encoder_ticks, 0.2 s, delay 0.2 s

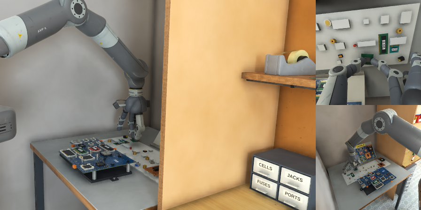R joints 9 58 -6 70 -11 61 -83, 730 -142 52, 1 -1 -100, 62 79 0, 14, tips 0 -20 176, 30 116 164, 0 17 178, -30 116 164. Torso joints 779. Base. Camera -464 -777 437, 90 40 -18, 41 -91 4
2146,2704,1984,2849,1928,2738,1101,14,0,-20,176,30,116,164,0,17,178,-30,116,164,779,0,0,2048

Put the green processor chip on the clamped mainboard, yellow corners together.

2064,2549,1860,3061,2044,2699,1539,0,0,-19,176,30,116,164,0,14,177,-30,116,164,779,0,0,2048
